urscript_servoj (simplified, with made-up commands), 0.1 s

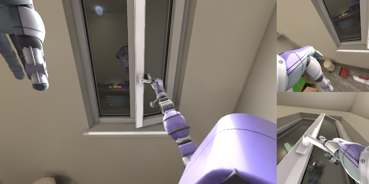R joints 28 38 33 93 9 7 33, 510 -591 1295, 95 -30 5, -10 -15 98, 0, tips 64 97 78, 22 41 70, 5 40 58, -12 39 62. L joints 154 12 -79 92 -78 103 -97, 353 -62 1412, 0 0 -100, -100 0 0, 96, tips 15 12 123, 21 -106 124, 4 -106 125, -13 -107 122. Torso joints 504. Camera 111 -68 1440, 66 -68 -33, -72 -70 0
right: servoj([0.4870, 0.6567, 0.5710, 1.6149, 0.1596, 0.1262, 0.5697])
right: rq_move(255)
right: set_thumb([0.064, 0.097, 0.078])
right: set_index([0.022, 0.041, 0.070])
right: set_middle([0.005, 0.040, 0.058])
right: set_ring([-0.012, 0.039, 0.062])
left: servoj([2.6823, 0.2040, -1.3716, 1.6033, -1.3682, 1.7982, -1.6982])
left: rq_move(0)
left: set_thumb([0.015, 0.012, 0.123])
left: set_index([0.021, -0.106, 0.124])
left: set_middle([0.004, -0.106, 0.125])
left: set_ring([-0.013, -0.107, 0.122])
set_torso([0.504])

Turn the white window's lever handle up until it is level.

right: servoj([0.3987, 0.8182, 0.5668, 1.6490, 0.1738, 0.0794, 0.5967])
right: set_thumb([0.064, 0.096, 0.080])
right: set_index([0.023, 0.041, 0.066])
right: set_middle([0.005, 0.043, 0.055])
right: set_ring([-0.012, 0.042, 0.059])
left: servoj([2.6802, 0.2130, -1.3700, 1.6180, -1.3651, 1.7975, -1.6910])
